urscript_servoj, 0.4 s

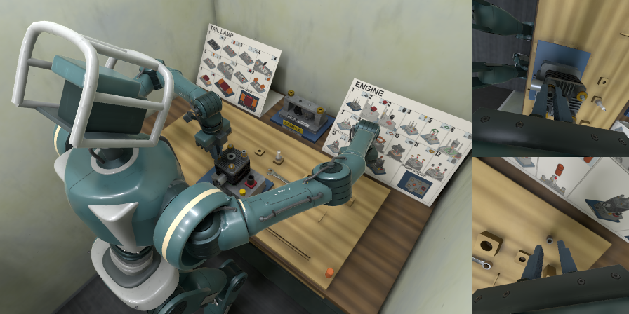R joints 89 30 -114 43 -73 73 -34, 615 -336 71, 0 0 -100, 69 -72 1, 27. L joints 88 18 -81 119 -88 98 -169, 314 12 202, 0 0 -100, 100 0 0, 12. Torso joints 360. Base. Camera -92 -494 947, 45 46 -77, 66 -75 -7
servoj([1.5479, 0.5254, -1.9811, 0.7464, -1.2702, 1.2701, -0.5879]) # right
rq_move(192) # right
servoj([1.5366, 0.3159, -1.4193, 2.0744, -1.5288, 1.7108, -2.9531]) # left
rq_move(227) # left
set_torso([0.360])
set_base([0.000, 0.000, 0.0000])

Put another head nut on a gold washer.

servoj([1.5484, 0.5260, -1.9813, 0.7481, -1.2706, 1.2699, -0.5868]) # right
servoj([1.5404, 0.3174, -1.4220, 2.0727, -1.5276, 1.7073, -2.6598]) # left
rq_move(193) # left
set_base([0.000, 0.000, -0.0002])
